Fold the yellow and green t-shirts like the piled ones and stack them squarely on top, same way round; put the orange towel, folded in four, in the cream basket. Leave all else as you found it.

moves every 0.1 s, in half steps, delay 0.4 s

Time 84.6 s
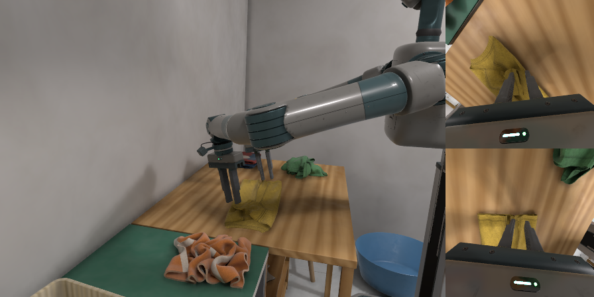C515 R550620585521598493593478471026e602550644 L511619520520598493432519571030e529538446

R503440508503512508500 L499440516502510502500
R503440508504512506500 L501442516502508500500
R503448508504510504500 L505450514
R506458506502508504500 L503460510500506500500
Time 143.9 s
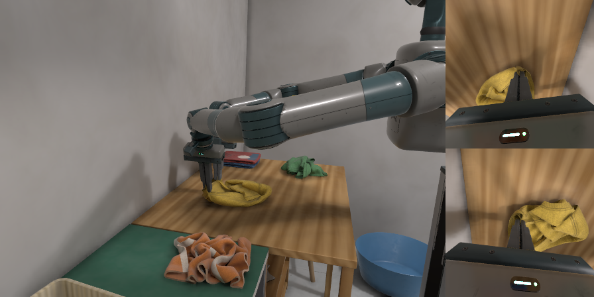C515 R498613564497600493596501471003e574536609 L489611526508596526405500530003e524536434

R526490552 L499490488492500503500
R523494546 L499492488
R516498533
hold
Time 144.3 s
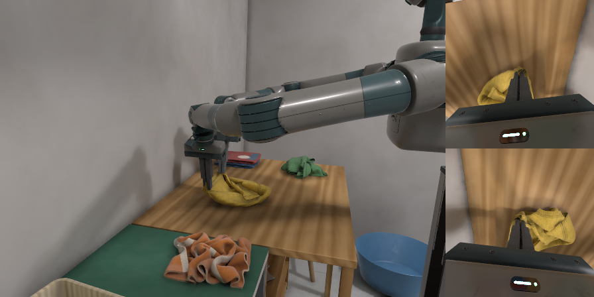C515 R502609572497599490595500470003e579534618 L489609525506598520405500531003e524533435

hold
hold
hold
hold
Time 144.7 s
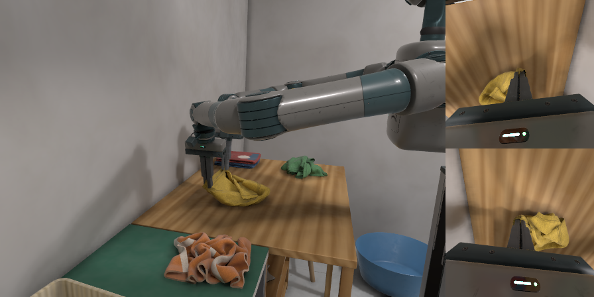C515 R505608577496599488595500470003e583533624 L490608525506598519405500531003e523531436

R504500506 L499502492
R502500502 L500502498
R500500500 L500502498
R502500504
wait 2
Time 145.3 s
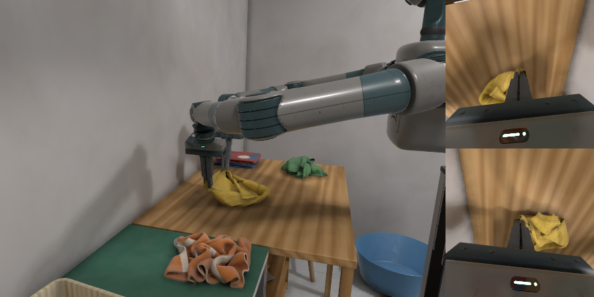C515 R505608577496599488595500470003e583533624 L490608525506598519405500531003e523531436

R503500508502500500509
R505500510
R505498510
R505498508
R505498512
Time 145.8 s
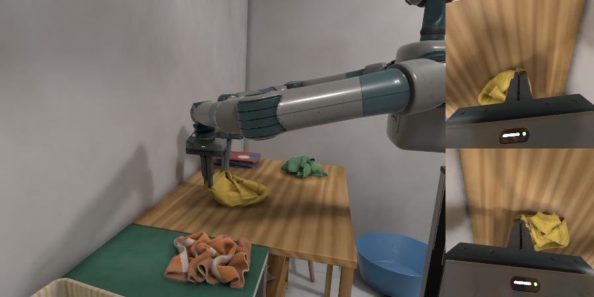C515 R505608576496599489595500470003e582533623 L490608526506598518405500531003e523531437

R507498515
R507498515
R507498515
R507498515
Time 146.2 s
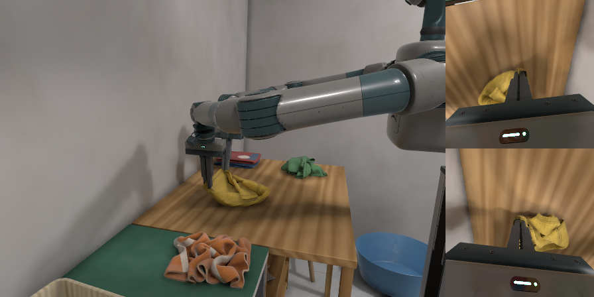C515 R505608578496599490595500470003e583533624 L489608525505598517405500531003e523531437

R507498515
R507498515
R507498515
R507496515
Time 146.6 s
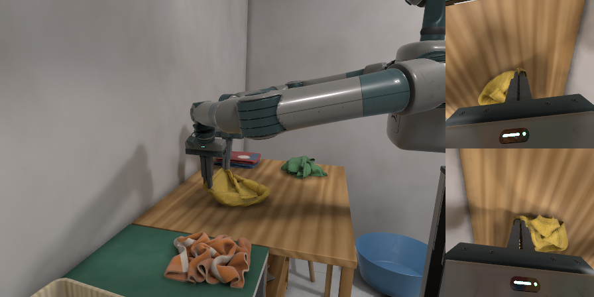C515 R506608580496599489595500470003e584533626 L489608525505598517405500531003e523531437

R507496513
R505498510
hold
hold
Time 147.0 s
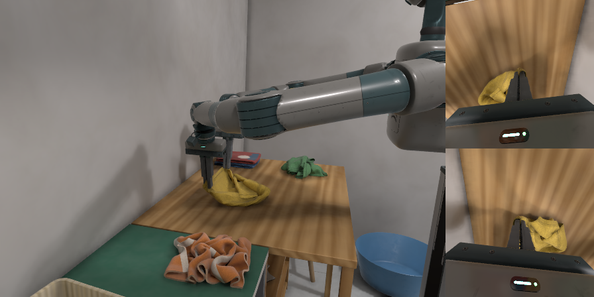C515 R506608582496599489595500470003e585533627 L489608525505598517405500531003e523531437

hold
hold
hold
hold
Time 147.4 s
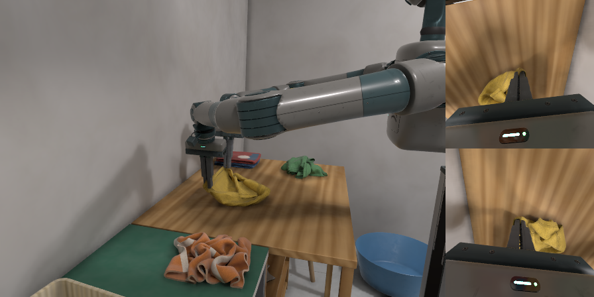C515 R507608584496599489595500470003e586533628 L489608526505598517405500531003e523531437

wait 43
R500496498502502498490
R500496494
R501498492
R500498496502500500500e494494494
hold
hold
hold
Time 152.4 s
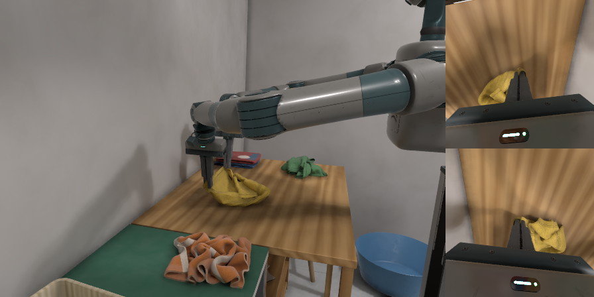C515 R507608583497599489595500469002e586533627 L489608526505598517405500531003e523531437

hold
hold
hold
R502494502 L502494498e497490512
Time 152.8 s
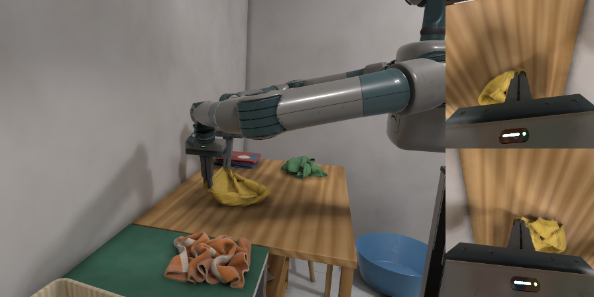C515 R506608583497599490595500470002e585532627 L489608526505598517405500531003e523531437

R502482502e496486496 L502482498e499478510
R502464500e496468496 L502462498e499462510
R504446500e496452496 L500444498e499450508
R504432500e496442496 L500430496e500440506
R504430502e496438496 L500428496e500438506
R502432502e496438496 L502432496e499440508
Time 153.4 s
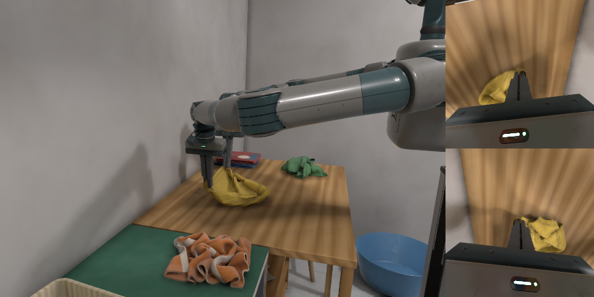C515 R506607583497599489595500470002e585531627 L489607526505598517405500531003e523530437

R502438502e496442496 L502438496e499442508
R502446502e496448494 L502446498e499448508
R502460502e496458494 L500460498e501456510
Le501476510
